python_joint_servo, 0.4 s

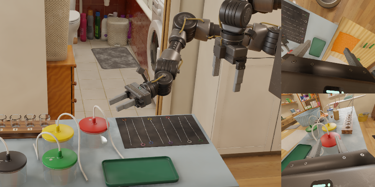R joints 97 33 -124 92 6 -45 -69, 780 -203 134, 96 17 -22, 17 -99 -1, 45. L joints 144 1 -133 72 -73 63 150, 547 122 346, 0 0 -100, 0 100 0, 110. Torso joints 657. Camera 1303 1220 904, -36 -83 -43, -93 37 6
right.servo_j([1.689, 0.580, -2.157, 1.603, 0.112, -0.787, -1.206])
right.gripper.move(0.045)
left.servo_j([2.505, 0.011, -2.319, 1.262, -1.274, 1.092, 2.613])
left.gripper.move(0.110)
torso.move(0.657)

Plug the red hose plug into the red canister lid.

right.servo_j([1.718, 0.622, -2.151, 1.696, 0.095, -0.830, -1.215])
left.servo_j([2.506, 0.012, -2.317, 1.264, -1.274, 1.090, 2.614])
